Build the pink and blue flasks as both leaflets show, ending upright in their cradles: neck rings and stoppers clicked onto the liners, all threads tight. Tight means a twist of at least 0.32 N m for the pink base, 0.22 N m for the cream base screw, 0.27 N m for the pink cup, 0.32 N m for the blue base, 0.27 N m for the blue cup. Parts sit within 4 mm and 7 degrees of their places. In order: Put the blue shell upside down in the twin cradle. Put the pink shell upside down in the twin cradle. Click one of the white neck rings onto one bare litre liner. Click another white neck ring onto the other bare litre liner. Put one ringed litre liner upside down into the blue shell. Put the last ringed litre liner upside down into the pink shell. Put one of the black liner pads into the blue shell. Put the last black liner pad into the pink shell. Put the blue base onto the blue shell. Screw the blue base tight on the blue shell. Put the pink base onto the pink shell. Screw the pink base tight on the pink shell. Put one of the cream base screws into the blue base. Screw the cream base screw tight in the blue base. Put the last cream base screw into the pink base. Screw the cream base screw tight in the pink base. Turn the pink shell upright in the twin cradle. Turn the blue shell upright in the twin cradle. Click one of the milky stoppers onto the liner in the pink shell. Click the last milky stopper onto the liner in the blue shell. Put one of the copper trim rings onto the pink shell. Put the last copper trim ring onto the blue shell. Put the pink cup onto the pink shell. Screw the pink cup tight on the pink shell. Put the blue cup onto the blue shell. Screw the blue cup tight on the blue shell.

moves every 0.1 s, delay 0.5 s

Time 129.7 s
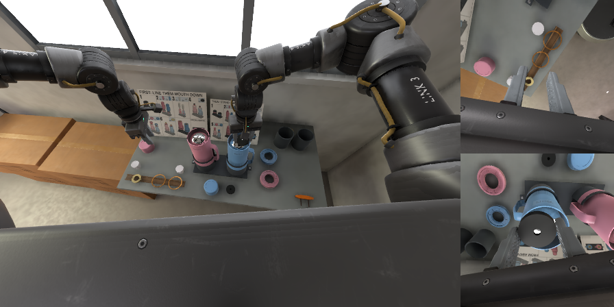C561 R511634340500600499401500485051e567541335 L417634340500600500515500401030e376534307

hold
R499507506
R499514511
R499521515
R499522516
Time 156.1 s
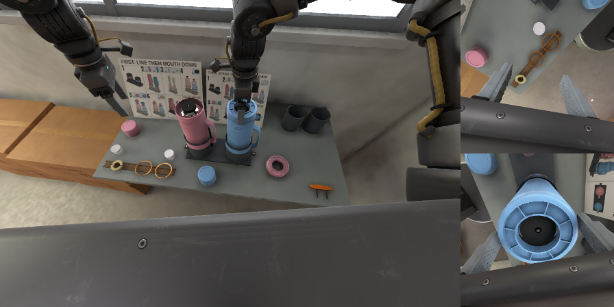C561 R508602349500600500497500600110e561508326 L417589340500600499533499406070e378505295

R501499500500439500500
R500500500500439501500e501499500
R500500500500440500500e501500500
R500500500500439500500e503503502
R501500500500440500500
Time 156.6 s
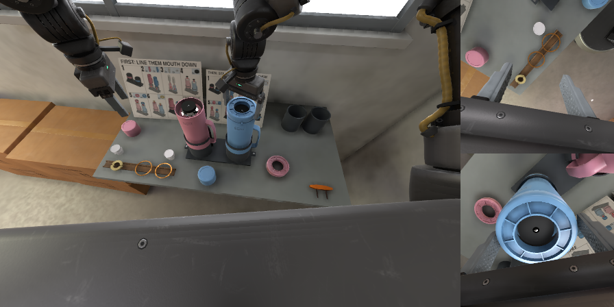C561 R508602349500600500411500545110e557502322 L417589340500600499533499406070e378505295

R500500500500440500500e501500500
R500500500500439500500
R500500500500439500500e501501501
R501499500500440500500
R500500500500447500500e502501501
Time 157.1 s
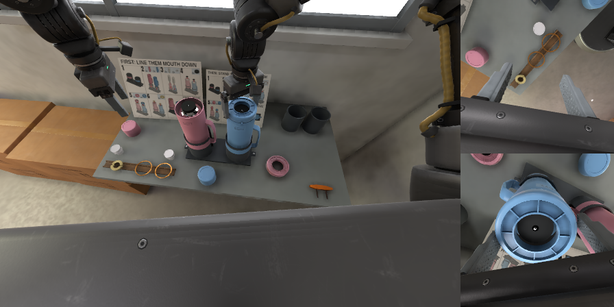C561 R508602349500600500419500442110e557501322 L417589340500600499533499406070e378505295

R500500500500456500496
R500500500500474500500
R501500500500490500496
R500500500500499500496
R500499500500501500496
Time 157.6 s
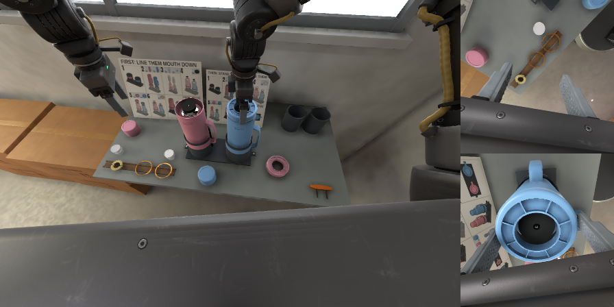C561 R509602349500600500512500401110e557501321 L417589340500600499533499406070e378505295

hold
R500499500500503500500
R500500500500517500500
R500500500500533500500
R500500499500548500500
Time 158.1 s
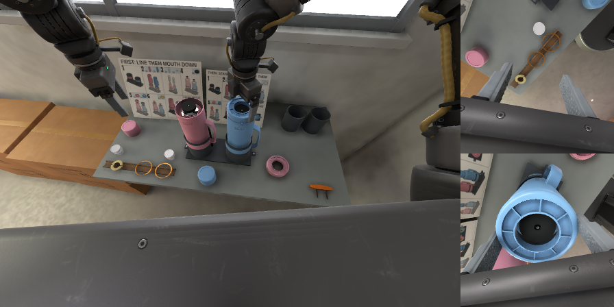C560 R509602349500600500552500415104e557500321 L417589340500600499533499406070e378505295

R500500499500556500500
R500500499500560500500
R500500499500561501500
R500500499500560501500
R500501499499561500500
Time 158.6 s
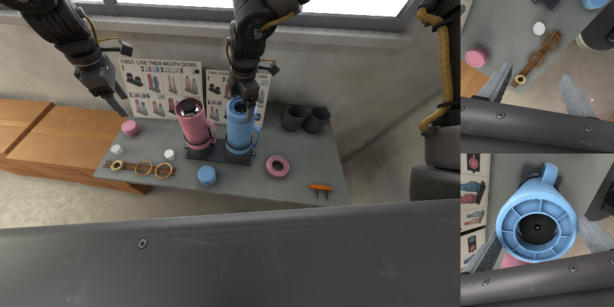C561 R509602349500600500531500405103e558502322 L417589340500600499533499406070e378505295

R500501499499562500500e503511505
R499501499499561500500
R499501499500560500500
R499501499500561500500
R500501500500561501506e502503502
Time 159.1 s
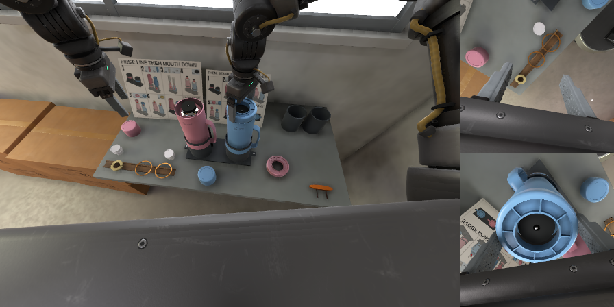C561 R509602349500600501434501425103e562508326 L417589340500600499533499406070e378505295

R500501500500561501500
R499501500500562500500e499498499
R499501500500560500500e499499499
R499501500500560500500e499498499
R500501500500560500500e500500500
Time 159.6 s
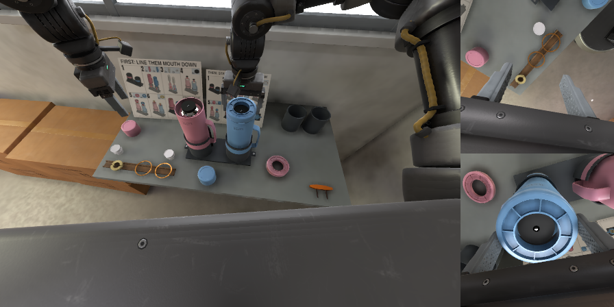C561 R508602349500600500403500525103e563514329 L417589340500600499533499406070e378505295

R500501500500555500500
R500501500500544500500e500502501
R500501500500527500500
R500501500500512500500
R500501500500503500506
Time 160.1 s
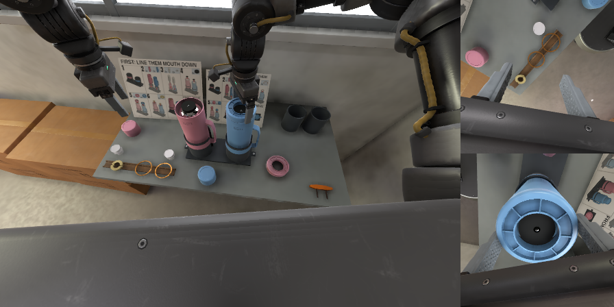C560 R508603349500600500476500597103e563514328 L417589340500600499533499406070e378505295

hold
hold
hold
hold
R500500500500501500510
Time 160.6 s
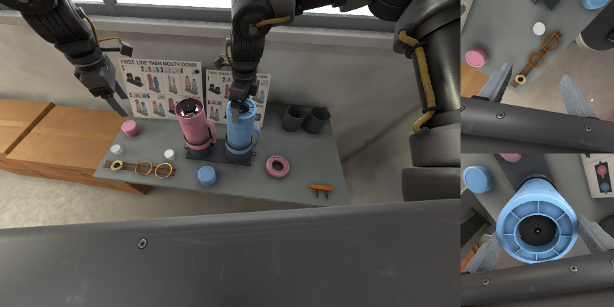C561 R508603349500600501538499593102e563514329 L417589340500600499533499406070e378505295

hold
hold
hold
R500499500500500500500
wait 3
R500490499
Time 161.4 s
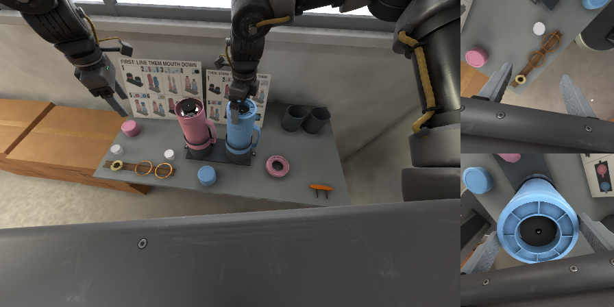C561 R508603349500600501539499592110e563515329 L417589340500600499533499406070e378505295

R502479499500498500500
R512470495500490500500e512476488
R524467488500479500500
R538470482500466500500
R546478478500457500500
R549495477499451499500
R547512478499449499500e544498488
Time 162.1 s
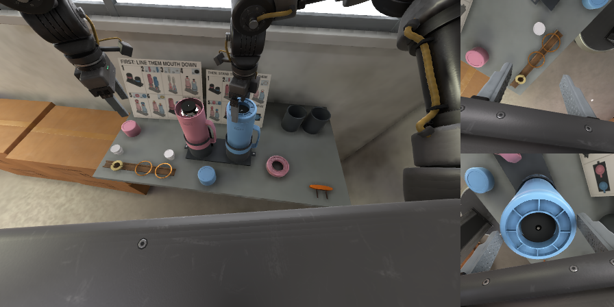C561 R508599349500600501538499593110e564512327 L417589340500600499533499406070e378505295

R541530481499450499500e537510495
R536541483500452500500e532519500
R533547484500454500500
R533548484500455500500
R531549485500454499500
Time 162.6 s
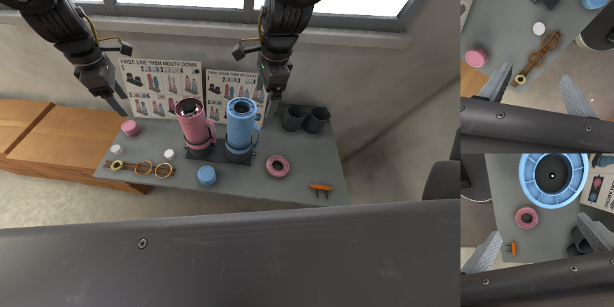C560 R527587340500600501477499597110e583501319 L417588340500600499533499406070e378505295

R527550487500454499500e520533506
R520553490500453500500e512536508
R512556494500453500500e508542511
R506558497500453500500e503555513
R502559499500454500500e499556512
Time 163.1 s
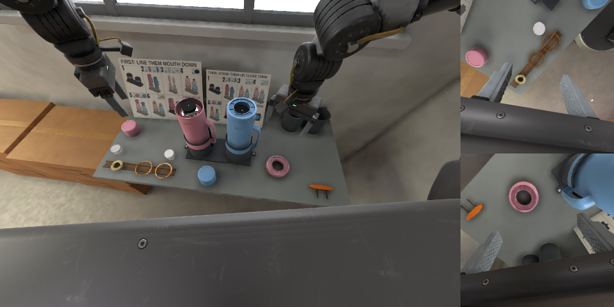C561 R546607331500600501412499547110e600511319 L417589340500600499533499406070e378505295

R500557500500456500500e497551509
R499552500500460500500e498549505
R499541500501468500500e501542501
R500529500501477501500e501527499
R500515500501487501500
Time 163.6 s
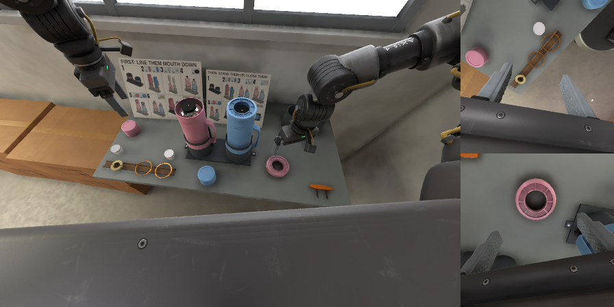C561 R555635327500600500406500466110e606533324 L417589340500600499533499406070e378505295

hold
R500500500500500500500
hold
hold
R501506501
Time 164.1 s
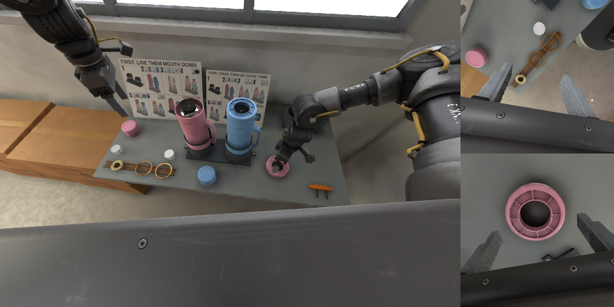C561 R555660327500600500445500417110e605555326 L417589340500600499533499405070e378505295

R501512501
R501515501
R501515500
R500514500
R500514500
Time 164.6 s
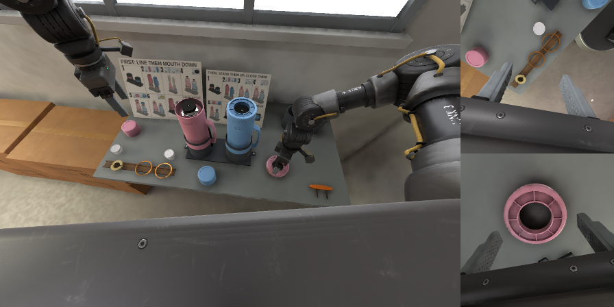C561 R555661327500600500448500415110e605556326 L417589340500600499533499406070e378505295

R500513500
R500513500
hold
R500502500
R500500500
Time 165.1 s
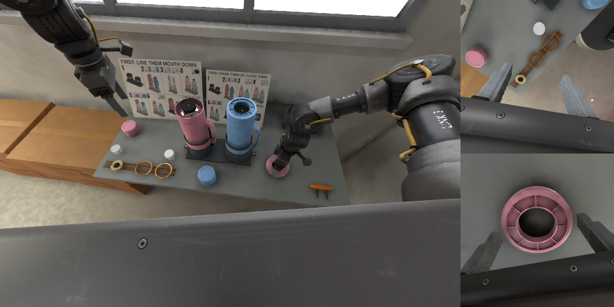C561 R556668327500600500448500415110e605561326 L417589340500600499533499406070e378505295

R500500500500500500460
R500500500500500500460
R500500500500500500460
R500500500500500500490
R500500500500500500490
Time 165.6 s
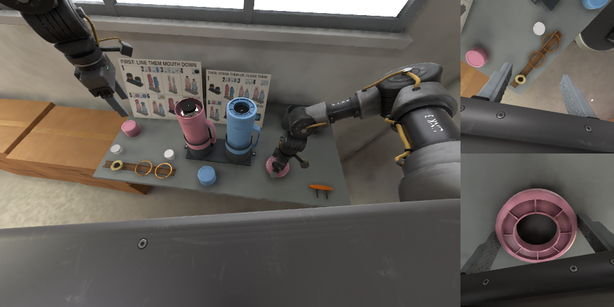C561 R555673327500600500448500415110e604565326 L417589340500600499533499406070e378505295

R500500500500500500490
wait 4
R500491500
R500479500500498500500
R500463500500493500500
R500452499500487500500e505460501
R500445499500482500500
R500442500500478499500
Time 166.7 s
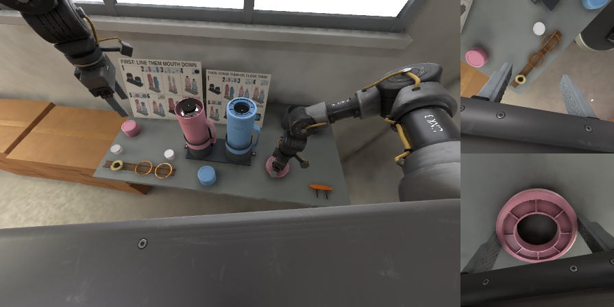C561 R556673327500600500448500415105e604565326 L417589340500600499533499406070e378505295

R500442500499477499500
R500441500499476500500
R500441500499476500500e504454488
R500442500500477500500e504452485
R500441500500476499500
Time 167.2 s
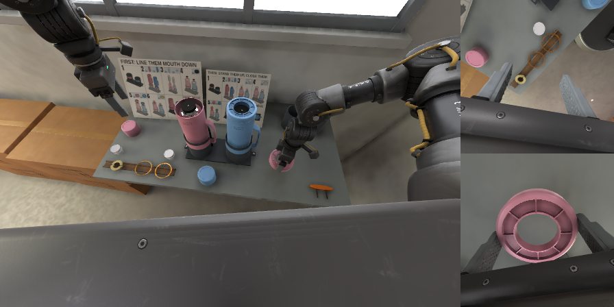C561 R555653327499600501463500407105e606549325 L417589340500600499533499406070e378505295

R500442499499476500500
R499441500499476500500
R497443500500476500500
R485448500500473500500
R469457500500471500500e473467496
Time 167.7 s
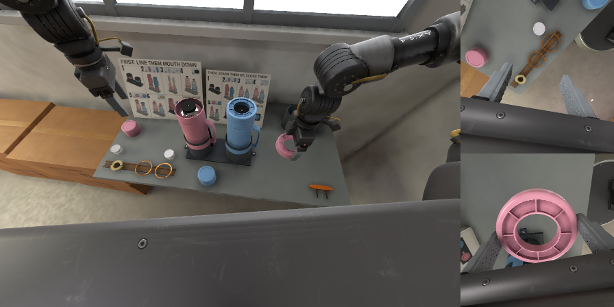C561 R555623327500600500503500400105e609526320 L417589340500600499533499406070e378505295

R454474501499472499500e457474508
R445489501499474499500e449484516
R441498500500476500500e446493518
R441500500500477501500e445495516
R442500499500477501500e445496512
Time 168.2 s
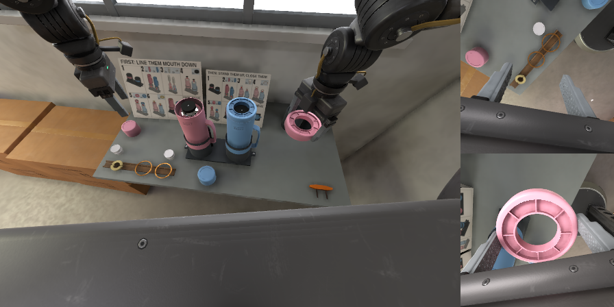C560 R553594327499600500546501411105e610507311 L417589340500600499533499406070e377505295

R443500499500477501500
R441500499500476501500
R442500500500477501500
R442500501501477500500
R445500500501478500500
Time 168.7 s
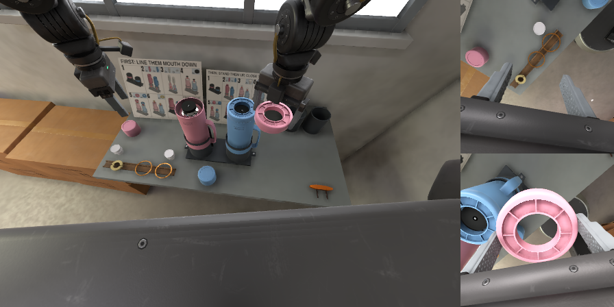C561 R527588327501600500581499441105e585498317 L417589340500600499533499406070e378505295

R455499500501482501500
R468499499500487501500
R484499500
hold
hold
